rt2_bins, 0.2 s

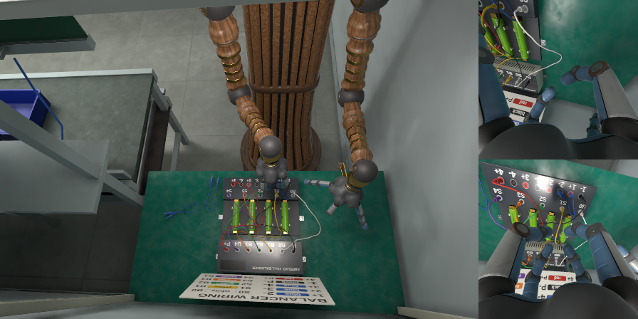R 520 -58 249, 11 3 -99, 57 82 9, 40, tips 0 -29 179, 30 0 179, 0 30 179, -29 0 179. L 617 195 221, 18 -20 -96, -75 60 -27, 21, tips 0 20 163, 146 0 157, 0 -20 163, -143 0 160. Base. Camera 934 -63 1466, -39 -11 -92, -4 99 -10

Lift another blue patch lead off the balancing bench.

0 140 109 129 126 125 128 204 128 128 128 128 128 128 128 128 128 128 128 128 124 146 137 151 120 133 227 128 128 128 128 128 128 128 128 128 128 128 128 128 128 128
